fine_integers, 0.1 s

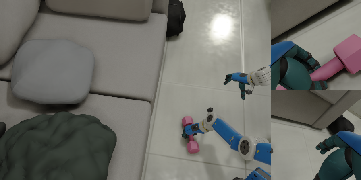R 591 -19 323, 0 0 -100, 100 0 0, 96, tips 15 -12 123, 21 106 124, 4 106 125. L 630 183 27, 10 -15 -98, -49 -87 8, 17, tips 15 -31 124, 22 -63 125, 4 -63 125. Base. Camera 69 933 1577, 51 -35 -79, -57 -82 -1
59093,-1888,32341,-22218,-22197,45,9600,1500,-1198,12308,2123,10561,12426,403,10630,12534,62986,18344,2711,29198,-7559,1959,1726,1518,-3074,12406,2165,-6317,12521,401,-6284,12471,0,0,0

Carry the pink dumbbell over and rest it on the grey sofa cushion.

59078,-1895,32383,-22226,-22204,23,9600,1500,-1198,12309,2123,10560,12426,403,10630,12534,63041,18328,3015,29206,-7576,1986,227,1822,-5751,11360,2030,-4489,11828,433,-5464,12120,2,-1,0
